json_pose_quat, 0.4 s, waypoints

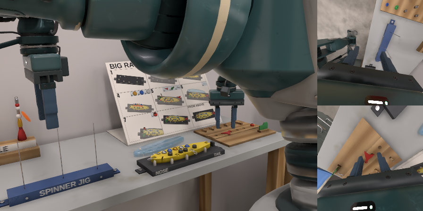R 445 -273 45, 0 0 -100, 57 82 0, 40. L 323 316 201, 0 0 -100, 100 0 0, 63. Base. Camera -233 405 341, 83 -50 -23, -52 -85 -3
{"right": {"position": [0.445, -0.273, 0.045], "rotation": [0.002, 0.297, 0.955, 0.000], "gripper": 0.040}, "left": {"position": [0.323, 0.316, 0.201], "rotation": [0.000, 0.706, 0.708, 0.001], "gripper": 0.063}, "base": [0.000, 0.000, 0.000]}

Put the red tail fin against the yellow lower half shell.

{"right": {"position": [0.446, -0.279, 0.037], "rotation": [0.004, 0.300, 0.954, 0.000]}, "left": {"position": [0.322, 0.316, 0.201], "rotation": [-0.001, 0.704, 0.710, -0.002]}}
